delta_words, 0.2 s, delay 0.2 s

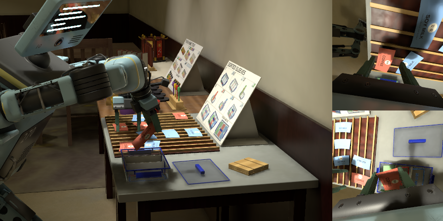R -44 479 1691, 28 92 28, 47 12 -88, 56. L -145 550 1895, 1 98 -21, 99 1 12, 67. Base. Camera 625, 0 25 97, 100 0 0

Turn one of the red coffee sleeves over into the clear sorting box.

R right 5 down 22 near 30 tipnear 13 cw 10 tipleft 20 close 2 L left 5 down 21 away 1 tipaway 2 ccw 1 B500500500
